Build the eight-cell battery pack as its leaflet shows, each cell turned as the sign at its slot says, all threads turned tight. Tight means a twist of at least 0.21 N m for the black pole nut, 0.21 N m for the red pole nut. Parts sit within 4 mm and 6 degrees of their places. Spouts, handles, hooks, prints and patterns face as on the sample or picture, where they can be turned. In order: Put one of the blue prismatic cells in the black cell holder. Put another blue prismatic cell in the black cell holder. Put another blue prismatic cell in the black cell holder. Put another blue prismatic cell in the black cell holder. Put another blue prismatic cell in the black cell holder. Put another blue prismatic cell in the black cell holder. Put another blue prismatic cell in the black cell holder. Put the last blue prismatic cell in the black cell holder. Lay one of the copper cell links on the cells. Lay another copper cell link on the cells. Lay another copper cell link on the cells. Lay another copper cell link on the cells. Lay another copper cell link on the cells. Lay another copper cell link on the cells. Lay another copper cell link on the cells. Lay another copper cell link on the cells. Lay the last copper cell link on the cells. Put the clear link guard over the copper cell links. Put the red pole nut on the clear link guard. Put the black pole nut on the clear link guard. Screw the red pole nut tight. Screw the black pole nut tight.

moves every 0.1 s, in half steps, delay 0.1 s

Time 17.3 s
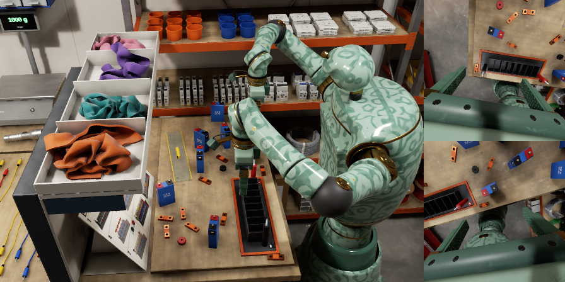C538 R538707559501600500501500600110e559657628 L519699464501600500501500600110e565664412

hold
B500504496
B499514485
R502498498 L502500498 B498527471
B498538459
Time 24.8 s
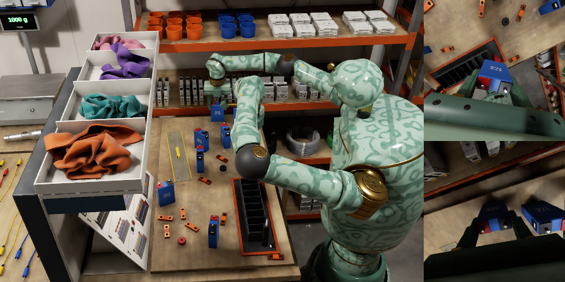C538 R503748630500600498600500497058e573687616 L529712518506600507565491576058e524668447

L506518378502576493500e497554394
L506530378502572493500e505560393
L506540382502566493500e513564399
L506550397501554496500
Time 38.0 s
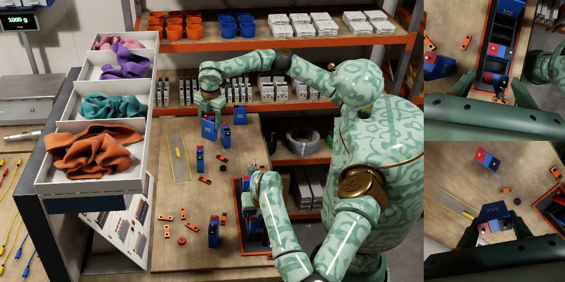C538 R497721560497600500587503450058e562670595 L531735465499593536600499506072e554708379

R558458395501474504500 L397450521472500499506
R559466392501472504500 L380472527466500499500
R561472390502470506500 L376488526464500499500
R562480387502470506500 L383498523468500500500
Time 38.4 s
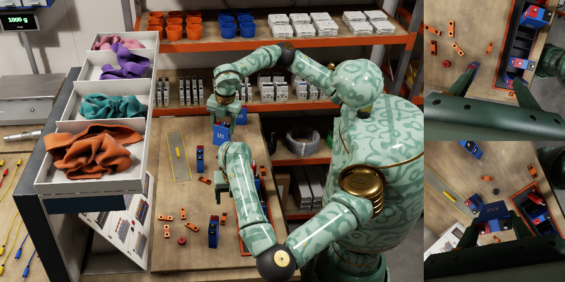C538 R509713539494600501595506469058e563663591 L510726469501599517600498505078e535702396

R562486387502472506500 L395504520475500502500
R562496387499472504500 L421506515482500502500e472472562
R562506387499474504500e479506444 L447506511488500502500e485476538
R563520389499476504500 L474502504e493486517
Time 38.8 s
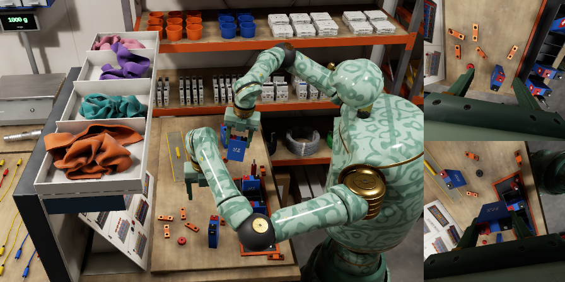C538 R521711516489599501599511488058e561660582 L490727473502600500600498505078e525695413

R558536395499478504500
R549554412499482504500
R538566437499486503500
R524560465498490501500
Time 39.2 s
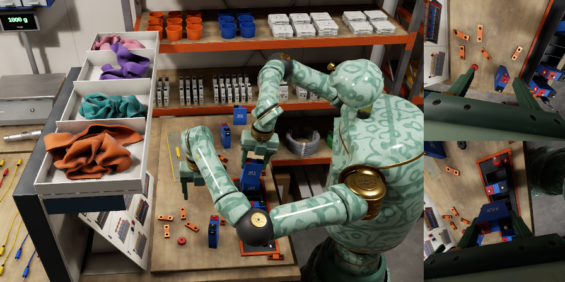C538 R533720497486599500599514502058e556664569 L488727473501600499600499505078e524693415

R510546484 L501500502
R503524495500498500500
R502506499
hold
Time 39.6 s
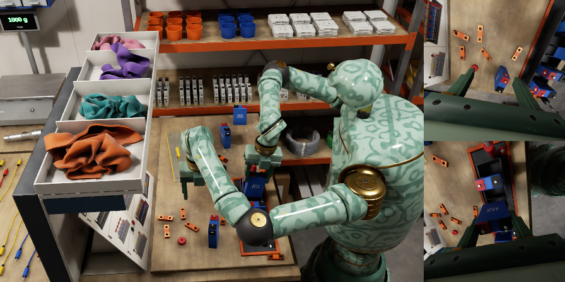C538 R534728494486599499599514506058e554669566 L488727474501600499600499505078e524693415

hold
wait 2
R502506499
R503514501
R503524501
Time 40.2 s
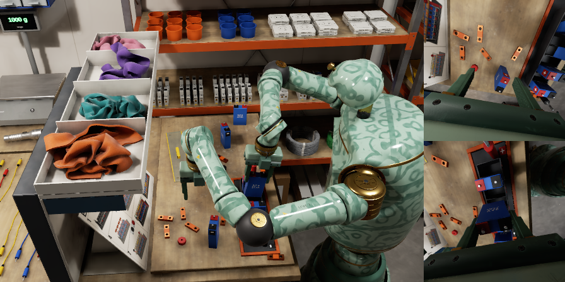C538 R535729494486599499599514506058e554670566 L488727473501600499600499505078e524693415

R503528501
R506530500
R510532499499500498500
R502532499501500489500
